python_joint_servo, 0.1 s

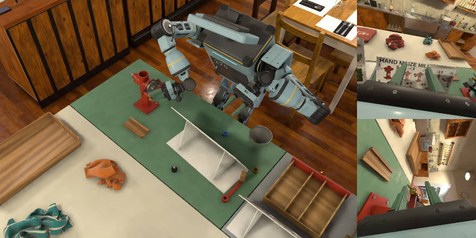R joints 147 7 -132 112 -129 101 40, 577 -157 201, 80 -55 -24, 29 1 96, 44. L joints 108 72 -47 137 -120 74 54, 504 280 363, 90 -17 -40, -18 -98 1, 49. Torso joints 396. Base. Camera 1407 795 1501, -48 -44 -76, -68 74 0
right.servo_j([2.568, 0.121, -2.309, 1.954, -2.245, 1.764, 0.701])
right.gripper.move(0.044)
left.servo_j([1.880, 1.253, -0.819, 2.383, -2.100, 1.291, 0.943])
left.gripper.move(0.049)
torso.move(0.396)
base.move(0.000, 0.000, 0.000)

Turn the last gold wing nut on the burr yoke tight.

right.servo_j([2.561, 0.119, -2.315, 1.936, -2.254, 1.753, 0.693])
